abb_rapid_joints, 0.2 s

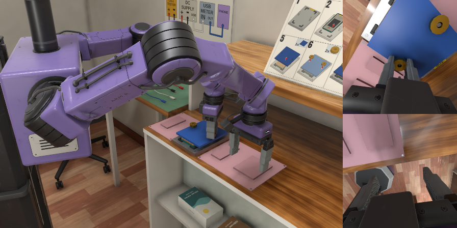R joints 130 26 31 91 -30 -68 28, 548 -214 115, 0 0 -100, 42 -91 0, 94. L joints 94 18 73 80 -57 -89 -129, 541 40 52, 0 0 -100, 59 81 0, 25. Torso joints 698. Base. Camera 154 -894 654, 22 86 -46, 97 -26 -2
T_ROB_R: MoveAbsJ [129.5,26.4,31.3,91.4,-30.1,-68.3,27.9], vmax, fine, tool0;
T_ROB_R: g_MoveTo 93.8;
T_ROB_L: MoveAbsJ [93.7,17.9,73.0,79.6,-57.2,-89.3,-129.4], vmax, fine, tool0;
T_ROB_L: g_MoveTo 24.9;
Set_torso [698.4];
Set_base [0.0,0.0,0.0];

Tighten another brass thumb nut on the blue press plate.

T_ROB_R: MoveAbsJ [129.5,26.3,31.4,91.4,-30.1,-68.3,27.9], vmax, fine, tool0;
T_ROB_L: MoveAbsJ [93.7,18.0,73.0,79.7,-57.2,-89.3,-129.5], vmax, fine, tool0;
T_ROB_L: g_MoveTo 0.0;
Set_base [-0.1,0.0,0.0];
